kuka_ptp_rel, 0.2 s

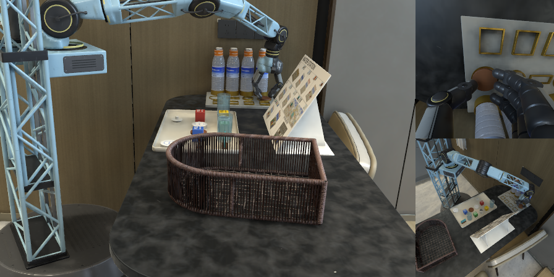R joints 24 78 47 51 -42 66 -136, 953 -52 47, -1 14 -99, -84 54 9, 33, tips 0 -26 176, 30 24 178, 0 30 178, -30 24 177. Torso joints 508. Base. Camera -353 -1631 523, 50 80 -33, 85 -53 2

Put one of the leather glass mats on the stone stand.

PTP_REL {A1 0.54, A2 -0.77, A3 -0.27, A4 2.15, A5 -0.63, A6 -2.06, A7 0.93}
GRIP(18.6)
SET_thumb({thumb_x 0.0, thumb_y -0.9, thumb_z 0.1})
